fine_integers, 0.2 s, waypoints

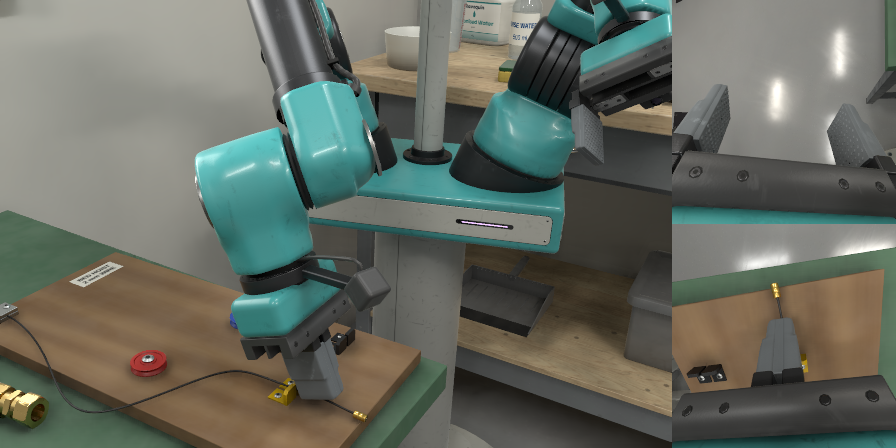R 687 19 42, 9 35 -93, 97 -25 0, 0. L 484 276 245, 78 8 -62, -33 -79 -52, 94. Camera 1178 178 428, -88 -26 -41, -28 96 0
68701,1926,4192,-22826,-17681,-4280,0,48436,27618,24464,-24301,7709,-11323,9400

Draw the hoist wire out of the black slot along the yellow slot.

68874,2664,3867,-22827,-17684,-4287,0,48437,27620,24464,-24301,7710,-11323,9400
